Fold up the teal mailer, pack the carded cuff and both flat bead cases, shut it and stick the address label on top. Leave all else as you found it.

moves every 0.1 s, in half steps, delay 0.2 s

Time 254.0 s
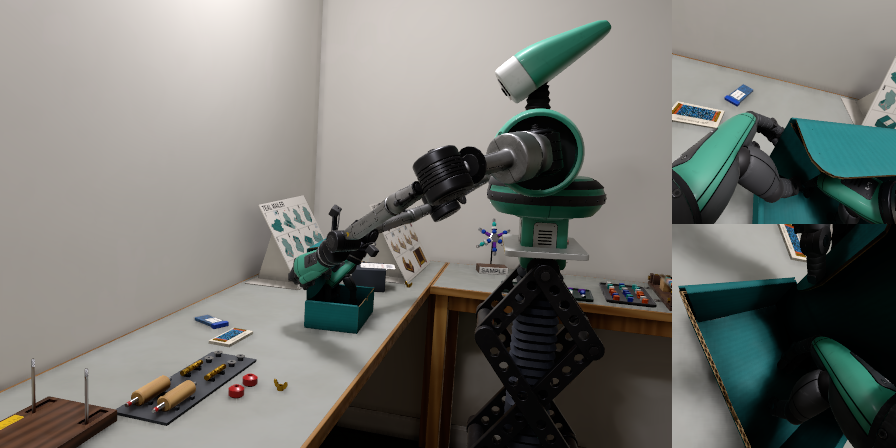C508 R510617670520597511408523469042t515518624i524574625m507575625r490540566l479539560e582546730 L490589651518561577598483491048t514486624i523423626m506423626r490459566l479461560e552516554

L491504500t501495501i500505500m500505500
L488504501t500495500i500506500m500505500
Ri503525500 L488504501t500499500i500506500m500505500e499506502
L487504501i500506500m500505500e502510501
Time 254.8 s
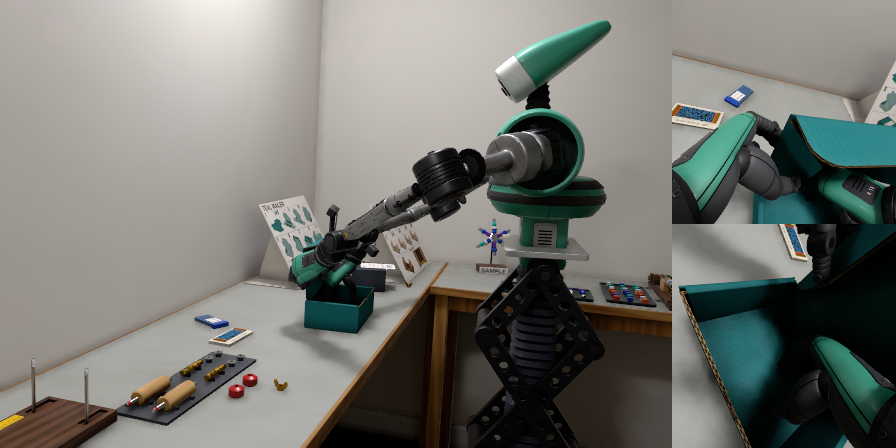C508 R510617670520597511408523469042t515518624i523574625m507575625r490540566l479539560e582546730 L489589652518561577598482491036t515485625i523435626m506433626r490459566l479461560e552517554

L487504501t501493499i500503499m500503499
L488504503t501484497i500505498m500508498r500500498l500500498
Lt502478495i499507497m500511497r500500497l501500497
Lt502481496i499509497m500508497r500500497
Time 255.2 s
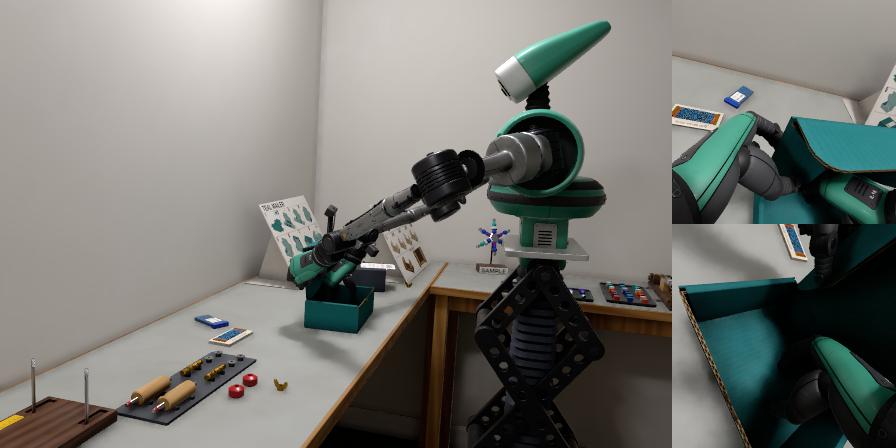C508 R510617670520597511408523469042t515518624i523574625m507575625r490540566l479539560e582546730 L488589652518561577598482491028t514480624i524439625m506436624r490459565l479461559e552518555

L494502499i498510497m499509497r500500497l501499497
Ri503525500 Lt501497501i499506499m500506499r500500497
Lt501498500i499505499m500506499r500500497l500500498
Ri503524500 Lt501496500i500505500m500506499r500500497l500500498
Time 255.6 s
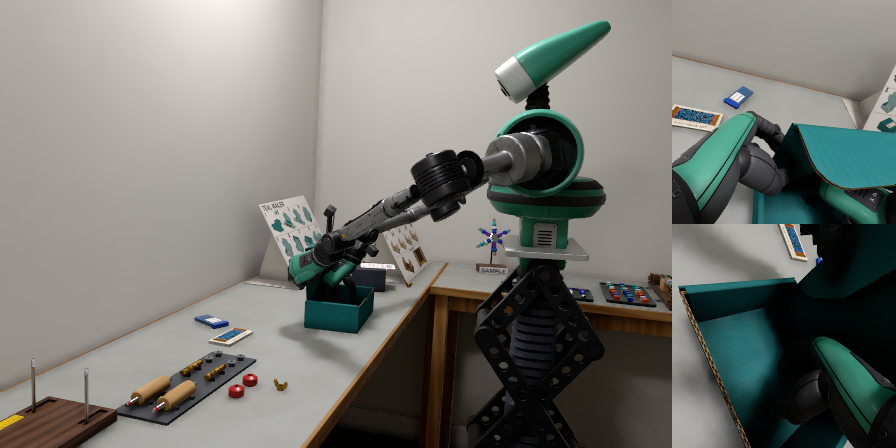C508 R510617670520597510408523469042t515518624i524574625m507575625r490540566l479539560e582546730 L487589652518561577598482491009t515468622i522446623m506443623r490459561l479460555e552518555

Lt501493498i500505499m499506498l500500498
Lt501492498i500505499m499507498r500499497l500499498
Rm499500500 Lt501491498i499505499m500507498l500499498
hold
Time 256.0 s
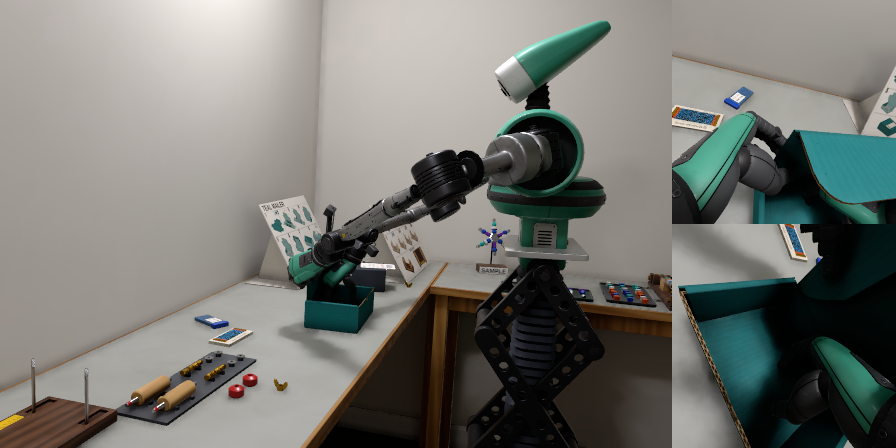C508 R509617670520597511408523469041t515518624i524574624m507575625r490540566l479539560e582546730 L487589652518561577598482491006t515469623i523449624m506445624r490459558l479460553e552518555

Rm499501500 L498502499t501491498i499504499m500506498r499499499l500499499
Rm500501500 Lt500492498i499504499m499507497
Ri503524501 Lt500492498i499505499m499508497r500498499
Lt501490498i499506498m499509496
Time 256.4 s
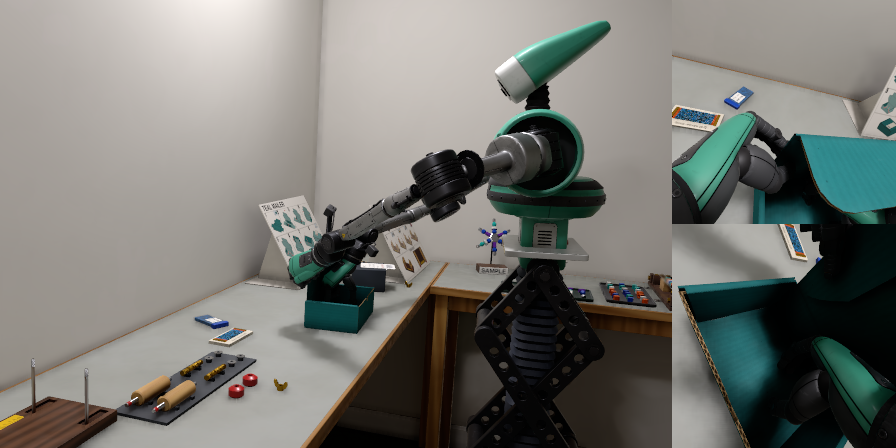C508 R509617670520597511408523469041t515518624i524574624m506575625r490540566l479539560e582546730 L487589652518561577598482491003t515466623i523450624m506446624r490458556l478459551e552518555

R508534506 L496504494t501495499i500503499m500504498r500499500
R508528506 L494504484500498500500t500500499i500499500m500499500r500501500
R507520503 L493504473498496499500t500501500i500498500m500499500
R505514502504502495500 L490504465498496499500t500501499i500498499m500499499
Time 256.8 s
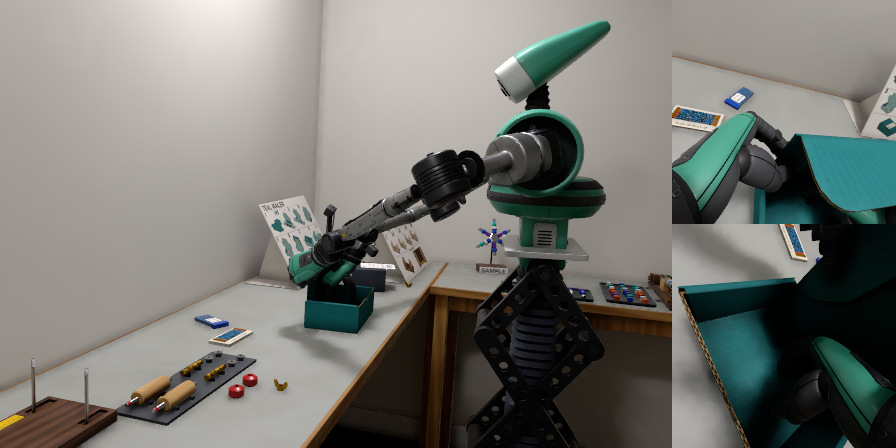C508 R510617670521597511408523469042t515518624i524574625m506576625r490540566l479539560e582546730 L487589651518561578598483491004t515467623i523450625m506446625r490457556l478458551e552518554

R504504502501502507500 L490504458t500501499i500498499m500499499
R506488501496504524500 L494504449t501501500i500498500m500498500
R521466498491510535500i501514498 L495496443497506503500t500504500i499495500m500494500r500501501l500500501
R541436492487516538500i499491500 L496484446490514509500t500511501i500485501m500487501r500501502l500501504
